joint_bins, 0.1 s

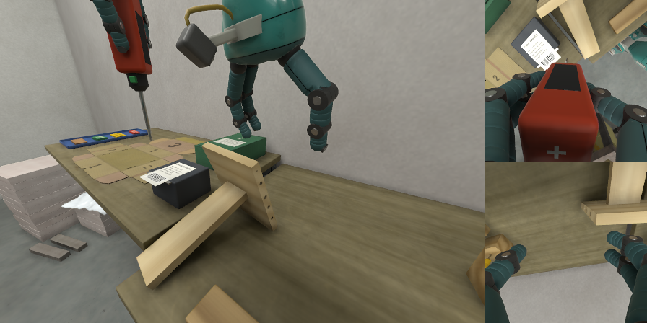R joints 101 5 -63 86 66 -108 18, 398 149 1019, 36 -8 -93, 22 97 0, 92, tips 0 -55 146, 12 54 147, -12 54 146. L joints 147 107 -115 119 -66 96 -98, 333 375 1135, 5 0 -100, -71 -70 -4, 35, tips 0 24 144, 12 -28 146, -12 -28 146. Torso joints 477. Base. Head 36 22. Camera 184 53 1068, 75 54 -38, 59 -81 0

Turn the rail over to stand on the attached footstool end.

128 128 128 128 128 128 128 187 128 128 128 128 128 128 128 128 128 128 128 128 128 128 128 128 40 128 128 128 128 128 128 128 128 128 128 125 134 128 128 128
